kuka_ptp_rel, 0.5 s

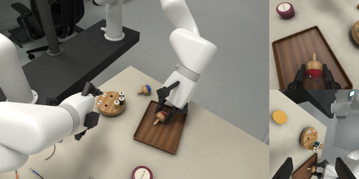R joints 85 -91 -83 125 -34 78 -164, 448 -296 126, -17 80 -58, -12 56 82, 89. L joints 14 54 27 69 16 51 -86, 617 -119 41, -15 -55 -82, -97 26 0, 39. Camera 759 -596 626, -35 62 -70, 84 54 5

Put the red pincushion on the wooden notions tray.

L: GRIP(56.7)
